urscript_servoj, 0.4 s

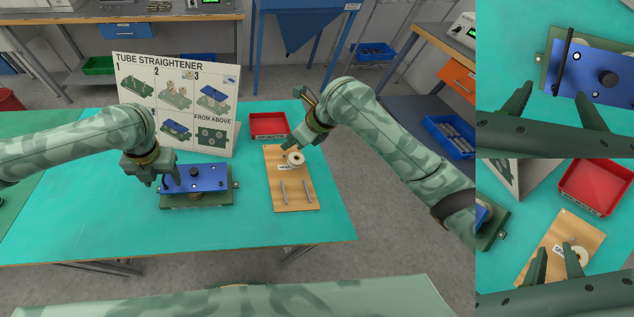R joints 44 39 -39 113 91 -109 -141, 490 -179 129, 29 28 -92, 71 -71 0, 26. L joints 71 45 -78 118 108 -113 107, 401 181 100, 0 1 -100, -2 -100 -1, 70. Torso joints 347. Base. Head -4 54. Camera 136 -5 554, 59 -4 -81, -7 -100 0
servoj([0.7717, 0.6888, -0.6724, 1.9763, 1.5816, -1.8967, -2.4695]) # right
rq_move(194) # right
servoj([1.2308, 0.7846, -1.3671, 2.0577, 1.8829, -1.9774, 1.8675]) # left
rq_move(93) # left
set_torso([0.347])
set_base([0.000, 0.000, 0.0000])
set_head([-0.0682, 0.9430])

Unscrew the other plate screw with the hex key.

servoj([0.7722, 0.6888, -0.6735, 1.9785, 1.5814, -1.8979, -2.4666]) # right
servoj([1.2909, 0.7938, -1.3874, 1.9562, 1.9344, -2.0531, 1.7922]) # left
set_base([0.000, 0.000, -0.0002])
